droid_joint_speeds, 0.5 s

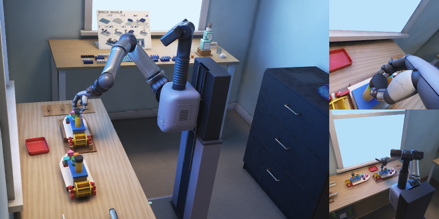R joints 145 26 50 114 90 76 -37, 504 -74 169, 32 19 -93, 50 -87 0, 27, tips 13 19 104, 20 58 105, 5 58 105, -9 36 47. Torso joints 624. Base. Camera 757 1561 1063, -34 -82 -46, -94 33 11

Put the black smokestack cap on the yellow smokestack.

[-0.02, 0.01, 0.00, -0.01, 0.01, -0.02, -0.01, 0.86, 0.000, 0.000, 0.000, 0.000, 0.000, 0.000, 0.000, 0.000, 0.000, 0.000, 0.000, 0.000, 0.000, 0.000, 0.000, 0.000]
